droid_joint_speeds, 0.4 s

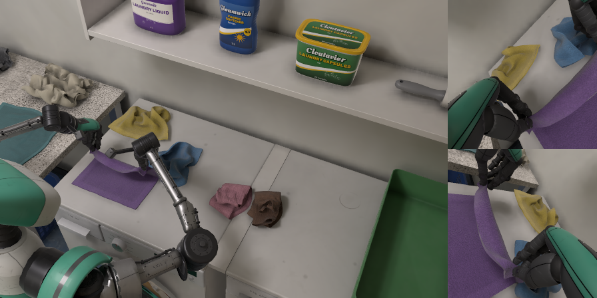R joints 88 38 -60 103 70 -76 18, 562 -48 940, 0 0 -100, 74 67 0, 1, tips 15 37 125, 22 53 126, 3 53 127, -13 47 121, -27 49 109. L joints 89 52 -62 113 62 -81 43, 562 145 940, 0 -1 -100, -97 23 0, 0, tips 16 -36 125, 21 -51 126, 8 -50 125, -13 -47 122, -28 -49 109. Torso joints 161. Base. Camera -224 -719 2066, 62 30 -72, 44 -90 0

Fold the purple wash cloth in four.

[-0.12, 0.17, -0.07, 0.33, -0.07, 0.10, 0.15, 1.00, 0.000, 0.000, 0.000, 0.000, 0.000, 0.000, 0.000, 0.000, 0.000, 0.000, 0.000, 0.000, 0.000, 0.000, 0.000, -0.15, 0.16, -0.04, 0.31, -0.14, 0.01, 0.24, 1.00, 0.000, 0.000, 0.000, 0.000, 0.000, 0.000, 0.000, 0.000, 0.000, 0.000, 0.000, 0.000, 0.000, 0.000, 0.000, 0.001, 0.000, 0.000, 0.000]
